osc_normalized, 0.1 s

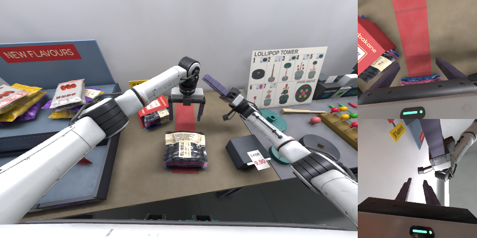R 631 -115 1000, 34 80 49, -83 1 56, 40. L 550 -26 825, 0 1 -100, -2 -100 -1, 125. Base. Camera 148 1 1281, 65 1 -76, 1 -100 0

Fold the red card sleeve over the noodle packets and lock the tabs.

[0.000, 0.000, 0.000, 0.000, 0.000, 0.000, 0.38, -0.001, 0.000, -0.021, 0.000, 0.000, 0.000, -0.95, 0.000, 0.000, 0.000]
